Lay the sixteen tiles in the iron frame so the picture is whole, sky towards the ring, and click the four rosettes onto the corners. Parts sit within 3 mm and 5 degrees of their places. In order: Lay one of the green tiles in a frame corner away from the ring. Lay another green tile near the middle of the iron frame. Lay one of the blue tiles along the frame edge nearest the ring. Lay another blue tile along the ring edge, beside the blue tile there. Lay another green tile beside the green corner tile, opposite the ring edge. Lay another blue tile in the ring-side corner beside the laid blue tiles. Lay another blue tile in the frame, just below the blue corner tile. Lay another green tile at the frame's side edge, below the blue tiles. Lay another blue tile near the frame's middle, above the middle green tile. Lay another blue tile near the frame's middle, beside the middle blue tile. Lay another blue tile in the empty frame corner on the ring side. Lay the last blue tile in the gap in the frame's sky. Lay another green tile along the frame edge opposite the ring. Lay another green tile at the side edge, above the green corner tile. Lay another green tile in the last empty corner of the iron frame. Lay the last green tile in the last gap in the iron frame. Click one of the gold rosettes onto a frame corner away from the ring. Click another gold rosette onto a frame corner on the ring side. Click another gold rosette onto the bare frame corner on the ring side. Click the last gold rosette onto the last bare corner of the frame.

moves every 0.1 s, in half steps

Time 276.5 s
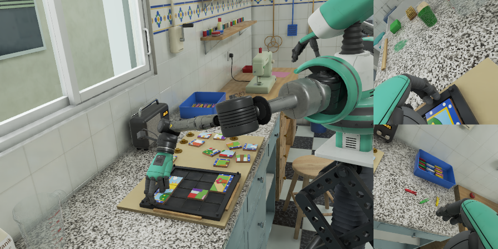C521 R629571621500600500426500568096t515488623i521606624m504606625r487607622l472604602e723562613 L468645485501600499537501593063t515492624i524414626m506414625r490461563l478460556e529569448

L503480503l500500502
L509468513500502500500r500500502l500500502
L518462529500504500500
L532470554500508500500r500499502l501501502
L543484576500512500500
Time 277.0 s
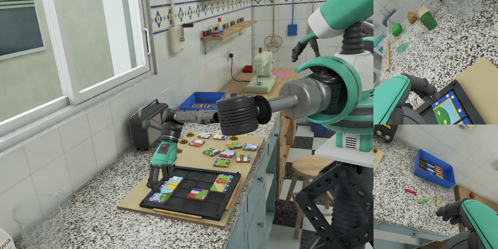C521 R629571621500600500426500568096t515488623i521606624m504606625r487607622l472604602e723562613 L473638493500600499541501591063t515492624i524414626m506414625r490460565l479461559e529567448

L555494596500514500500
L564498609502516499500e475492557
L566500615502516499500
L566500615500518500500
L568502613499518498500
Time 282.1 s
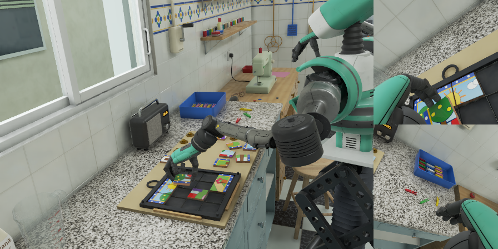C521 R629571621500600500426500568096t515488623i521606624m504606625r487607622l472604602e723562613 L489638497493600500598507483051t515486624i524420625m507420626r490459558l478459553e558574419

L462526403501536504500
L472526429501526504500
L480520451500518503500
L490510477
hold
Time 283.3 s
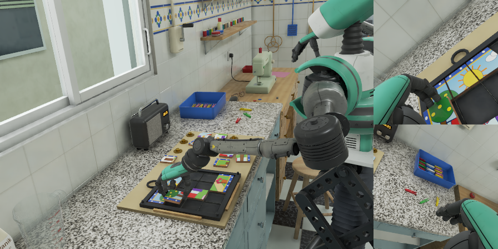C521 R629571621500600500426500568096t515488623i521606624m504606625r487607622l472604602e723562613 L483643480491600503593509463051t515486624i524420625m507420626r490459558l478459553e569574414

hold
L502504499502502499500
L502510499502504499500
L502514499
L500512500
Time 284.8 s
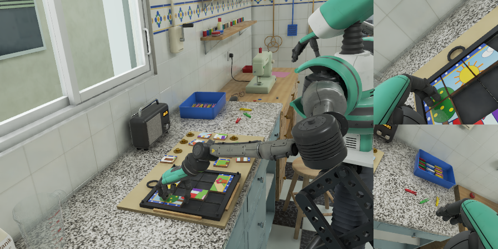C521 R629571621500600500426500568096t515488623i521606624m504606625r487607622l472604602e723562613 L483646480492600504592509462058t515490625i524417625m507417626r490459558l478459553e569574414

Lm500496500r500500504l500500503
Lt500502500r500501503l500501503
Lr500500502l500500503
L500498500r500500502l500500502
L500490500r500500502l500500502
L501480502r500500502
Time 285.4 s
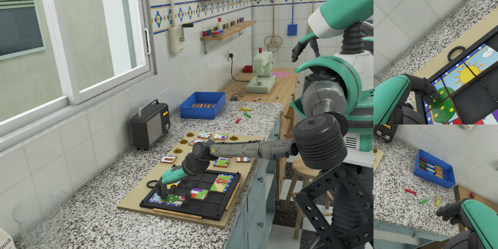C521 R629571621500600500426500568096t515488623i521606624m504606625r487607622l472604602e723562613 L483646480492600504592509462063t515492625i524414625m507414626r490459563l478459557e569574414

L511468512499506498500r500500502
L524462524499514496500r500500502e511498498
L542466545499526496500l501501501
L558476563500536497500r500501501
L574490578497544497500
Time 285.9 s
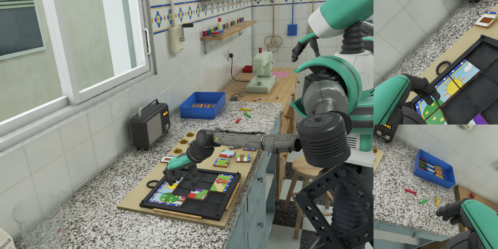C521 R629571621500600500426500568096t515488623i521606624m504606625r487607622l472604602e724562613 L489638487494600504587507450064t515492625i524414625m507414626r490459565l478460559e570572413

L582496590497550497500r500500501e484496506
L587500596497552497500l500500501
L589500595499552496500
L589498595499554496500
L589500595499554498500
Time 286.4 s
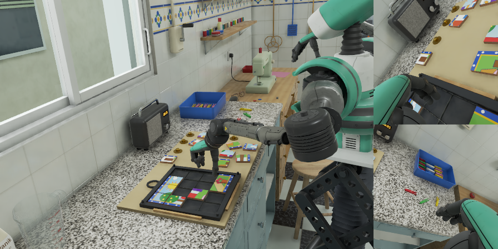C521 R629571621500600500426500568096t515488623i521606624m504606625r487607622l472604602e723563613 L513638512499600503553503415064t515492625i524414625m507414626r490460566l478461560e563570416

L586498595499552498500
L585498596497552497500
L583500597497554497500
L585502596499552498500
L582512585497546500500
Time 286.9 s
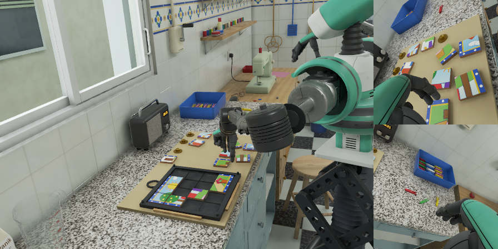C521 R629571621500600500426500568096t515488623i521606624m504606625r487607622l472604602e723563613 L535638536501600501508501400064t515492625i524414625m507414626r490460566l478461560e543570430

L576522571497540500500e428500582
L556524552500530500500
L535518533500520500500
L519512515502510499500
hold
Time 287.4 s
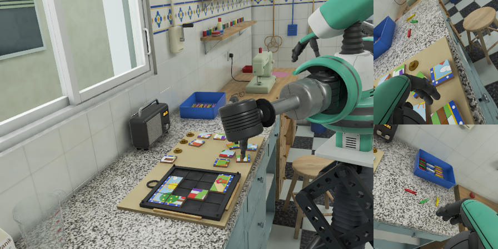C521 R629571621500600500426500568096t515488623i521606624m504606625r487607622l472604602e723562613 L548642548501600499485499401064t515492625i524414625m507414626r490460566l478461560e531570445

hold
L499498498500500500500
hold
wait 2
L500500500
L498506501
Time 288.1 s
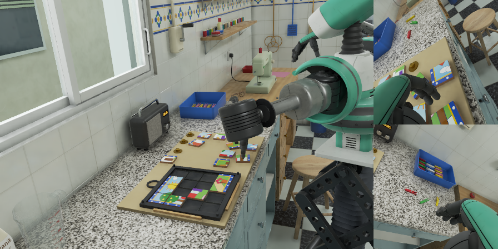C521 R629571621500600500426500568096t515488623i521606624m504606625r487607622l472604602e723562613 L548642549501600500484500401064t515492625i524414625m507414626r490460566l478461560e531570445

L497520503
L497528503
L497528500
L500522500
L500514500
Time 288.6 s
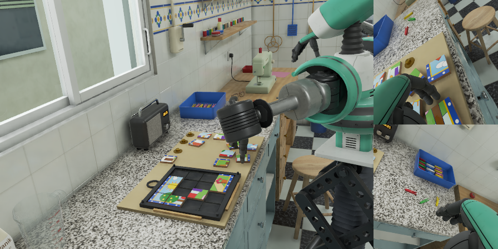C521 R629571621500600500426500568096t515488623i521606624m504606625r487607622l472604602e723562613 L548648549501600499484500401064t515492625i524414625m507414626r490460566l478461560e530572447

L500508500
hold
Lt500496500i500506500m499506500
Lt500490500i500511500m500511500
L499502498t500490500m500511500
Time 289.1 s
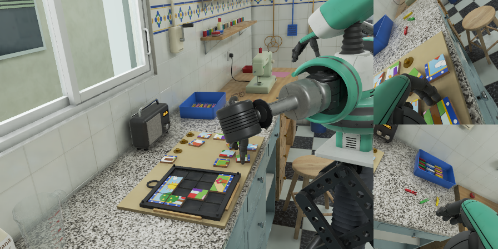C521 R629571621500600500426500568096t515488623i521606624m504606625r487607622l472604602e723562613 L548649549501600500484500401055t515489625i524420626m506418626r490460566l478461560e530572447

Lt500492500i500501500m500505500
Lt500500499i499501500m500501500
Lt500495499i499504499m500503499r500500498l501500498
Lt501494499i499506499m500504499r500500497
Lt501493500m500505499r500500497l501500497
L499496498t501492500r500500497
L499486498i500505500r500500497l500500498
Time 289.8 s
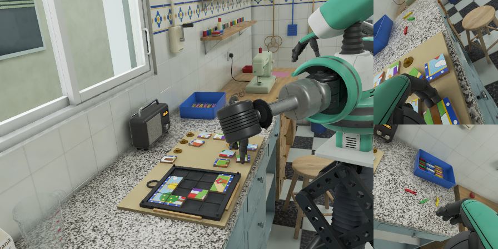C521 R629571621500600500426500568096t515488623i521606624m504606625r487607622l472604602e723562613 L548649549501600499484500401051t515488624i524422625m507422625r490460563l479461557e530572447

L493474492498504501500r500500497l500500498
L486464481498514501500
L473458460496528501500r500499497l500499498
L457458436496544501500
L444466419496556501500
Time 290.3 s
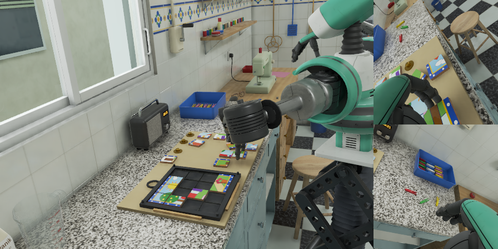C521 R629571621500600500426500568096t515488623i521606624m504606625r487607622l472604602e723562613 L542640541499600497466497406051t515488625i524422626m507422625r490459559l479460554e535570440

L433480402497568500500t500492499r499499499l500499498
L425492390497576500500
L420498384496582501500
L417500381497584503500
L417502381495584504500
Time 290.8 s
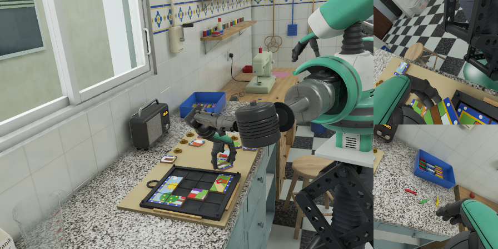C521 R629571621500600500426500568096t515488623i521606624m504606625r487607622l472604602e723562613 L523638514496600498416496446051t515488624i524422626m507422625r490458558l478459552e540569434

L417500379495584504500
L417500379495584504500
L420504382495582504500
L427518393495574504500
L438528408497562505500
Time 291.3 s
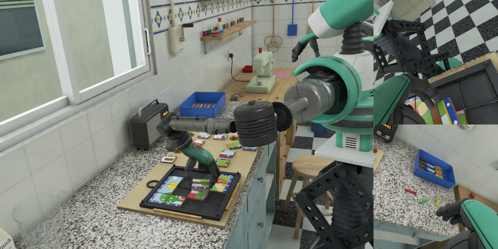C521 R629571621500600500426500568096t515488623i521606624m504606625r487607622l472604602e723562613 L503639485493600503401492514051t515488624i524422626m507422625r490458558l478459552e538569435

L453528432497546503500
L470520457497530503500
L486510481
hold
L499500498498502501500
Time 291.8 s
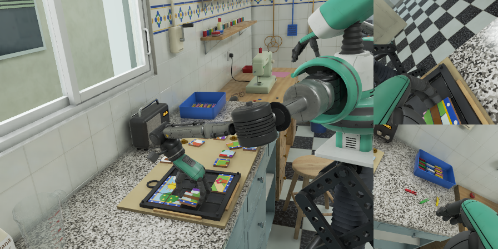C521 R629571621500600500426500568096t515488623i521606624m504606625r487607622l472604602e723562613 L496643475492600504407491536051t515488624i524422626m507422625r490458558l478459552e538570436

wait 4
L500498500
hold
hold
L503504497500496500500
L505508496499494498500
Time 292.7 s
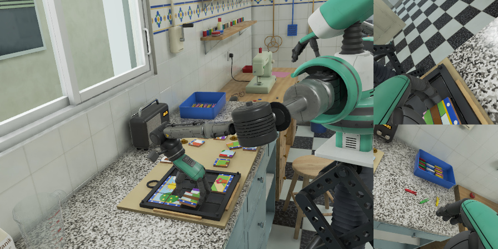C521 R629571621500600500426500568096t515488623i521606624m504606625r487607622l472604602e723562613 L496644475492600504407491537051t515488624i524422626m507422625r490458558l478459552e538570436

L503512497
L502512499
L500508500
L500504500
hold
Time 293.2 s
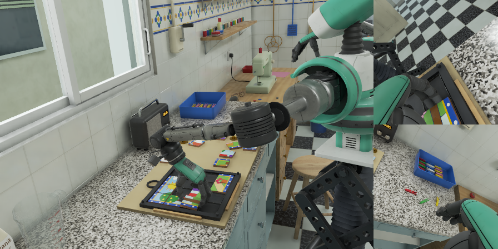C521 R629571621500600500426500568096t515488623i521606624m504606625r487607622l472604602e723562613 L496646474492600503407492535051t515488624i524422626m507422625r490458558l478459552e538570436

Lt501494500i500503500m499502500
L502500499t500498500i500501500m500501500
Lt500501500i500499500m500499500
Lt500501500i500499500
Lt500502500i500498500m500498500
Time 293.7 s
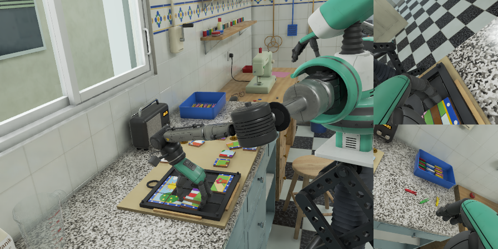C521 R629571621500600500426500568096t515488623i521606624m504606625r487607622l472604602e723562613 L496646474492600503407492535054t515490624i524421626m507421625r490458558l478459552e538570436

Lt500502500i500497500m500497500
Lt500504500i500493500m500494500r500500502l500501501
Lt500502500l500500503
Lr501503504l501502505
Lr501503504l500501503
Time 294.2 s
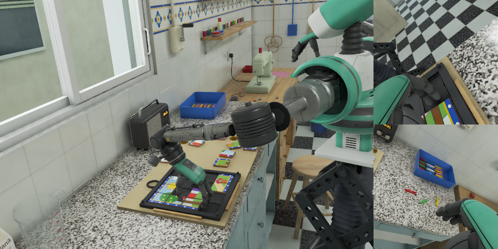C521 R629571621500600500426500568096t515488623i521606624m504606625r487607622l472604602e723562613 L496646474492600503407492535064t515493624i524414626m507415625r490460561l478460556e538570436

L500498500r500502503
L500490500r500500502l500500502
L500480503r500499503l501501503
L505468514r500499501l501500502
L512462532499502498500r500499501l501500501
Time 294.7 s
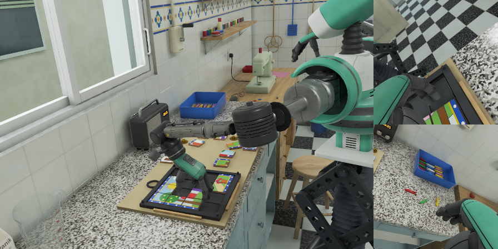C521 R629571621500600500426500568096t515488623i521606624m504606625r487607622l472604602e723562613 L497642476492600503407492535064t515493624i524414626m507415625r490460565l479461559e538570435

L525466558r500499501l500500501
L533478583499502496500
L542490602
L547498614499500496500
L549500619
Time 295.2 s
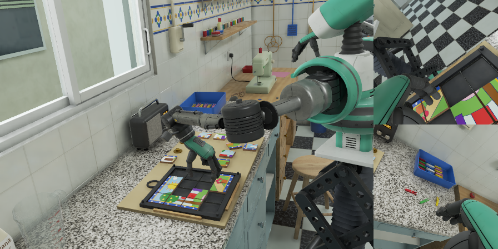C521 R629571621500600500426500568096t515488623i521606624m504606625r487607622l472604602e723562613 L507638499495600501407495536064t515493624i524414626m507414625r490460566l479461560e532570443

L549500619499502496500e461502571
L550500621e464504577
L550498621500502497500e466504586
L552500620500500497500e472510589
L549500619500500497500e477506595
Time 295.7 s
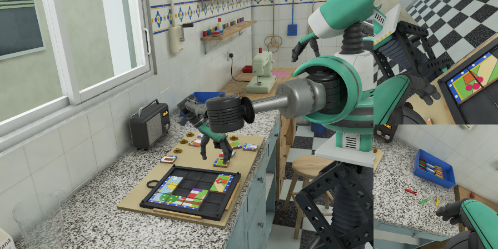C521 R629571621500600500426500568096t515488623i521606624m504606625r487607622l472604602e723562613 L520638530497600500407498537064t515493624i524414626m507414625r490460566l479461560e523572464

L549502619499502496500e484508602
L548502618e491510604
L544512608502502496500e498514600
L538524595
L528524568502500499500
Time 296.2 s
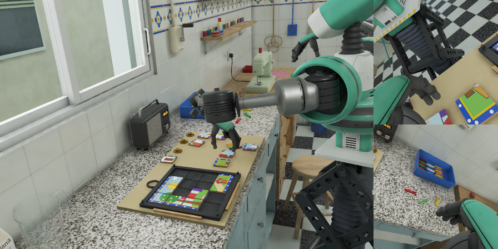C521 R629571621500600500426500568096t515488623i521606624m504606625r487607622l472604602e723562613 L531641558500600499408501539064t515493624i524414626m507414625r490460566l479461560e522575490

L520518544
L507510520
L502504506
hold
hold
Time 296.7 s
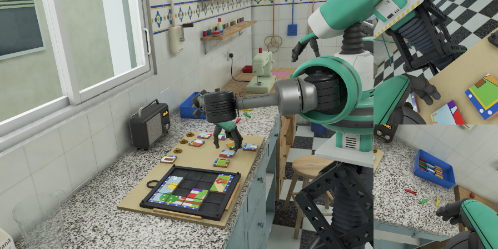C521 R629571621500600500426500568096t515488623i521606624m504606625r487607622l472604602e723562613 L533643562500600499408501538064t515493624i524414626m507414625r490460566l479461560e523577496

L499510498
L502520499500502500500
L502526499
L500524500
L500518500
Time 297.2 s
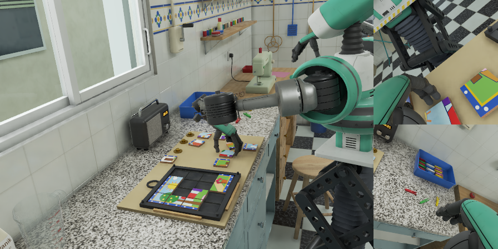C521 R629571621500600500426500568096t515488623i521606624m504606625r487607622l472604602e723562613 L533648562500600499408501539064t515493624i524414626m507414625r490460566l479461560e523579497

L500512500
hold
Lt500497500i499502500m500503500
Lt500491500i499507500m500509500
Lt500488500i500511500m500511500
